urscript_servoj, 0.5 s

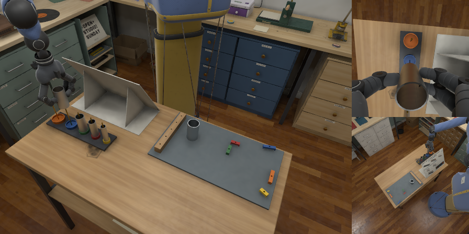R joints 97 99 -113 115 -77 -7 -31, 420 -699 180, -1 1 -100, -73 69 2, 34, tips 0 -30 158, 15 25 160, -15 28 160. Torso joints 923. Base. Camera 1317 -474 853, -68 22 -70, 28 96 3
servoj([1.7015, 1.7215, -1.9720, 2.0081, -1.3387, -0.1233, -0.5382])
rq_move(198)
set_thumb([0.000, -0.030, 0.158])
set_index([0.015, 0.025, 0.160])
set_middle([-0.015, 0.028, 0.160])
set_torso([0.923])
set_base([0.000, 0.000, 0.0000])

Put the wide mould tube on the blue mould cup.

servoj([1.6105, 1.6673, -2.0421, 1.9481, -1.1880, -0.1342, -0.5616])
rq_move(222)
set_thumb([0.000, -0.015, 0.152])
set_index([0.015, 0.011, 0.153])
set_middle([-0.015, 0.014, 0.155])
